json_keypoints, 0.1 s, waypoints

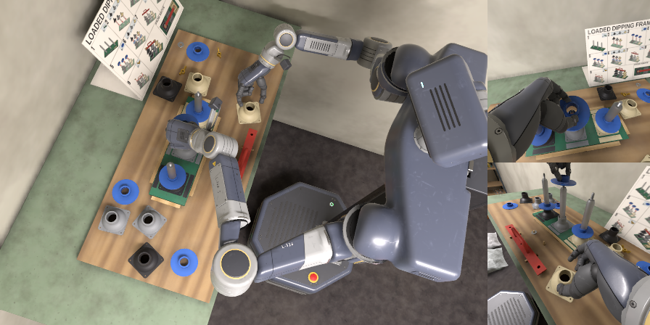R 432 -201 100, -25 43 -87, 86 51 0, 35, tips 15 12 125, 15 81 125, 6 43 74, -10 40 66, -22 39 59. L 586 6 224, 9 -49 -87, -98 -18 0, 16, tips 15 -25 124, 15 -68 125, 6 -45 63, -11 -42 56, -22 -41 51. Base. Camera 378 457 1343, 1 -34 -94, -95 -30 10
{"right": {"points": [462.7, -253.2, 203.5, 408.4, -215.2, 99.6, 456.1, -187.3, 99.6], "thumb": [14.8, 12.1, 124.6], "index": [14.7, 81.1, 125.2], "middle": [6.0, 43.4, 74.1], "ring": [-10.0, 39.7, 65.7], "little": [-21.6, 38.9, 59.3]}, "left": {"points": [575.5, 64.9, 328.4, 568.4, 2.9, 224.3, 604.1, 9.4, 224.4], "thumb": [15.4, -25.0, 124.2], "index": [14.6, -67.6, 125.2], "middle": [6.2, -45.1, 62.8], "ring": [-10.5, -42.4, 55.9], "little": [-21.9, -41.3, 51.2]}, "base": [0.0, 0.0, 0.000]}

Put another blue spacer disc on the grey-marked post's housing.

{"right": {"points": [462.8, -253.1, 203.6, 408.2, -215.3, 99.8, 456.8, -187.1, 99.7], "thumb": [14.7, 11.0, 124.5], "index": [14.8, 81.6, 125.2], "middle": [6.1, 43.4, 73.5], "ring": [-10.1, 39.9, 65.0], "little": [-21.0, 38.9, 59.1]}, "left": {"points": [576.4, 65.3, 318.1, 576.5, 4.6, 214.0, 597.4, 8.3, 214.1], "thumb": [17.0, -41.6, 119.8], "index": [17.2, -51.6, 120.8], "middle": [6.2, -45.1, 62.7], "ring": [-10.7, -42.7, 55.6], "little": [-21.2, -40.5, 51.8]}, "base": [0.4, 0.6, 0.000]}
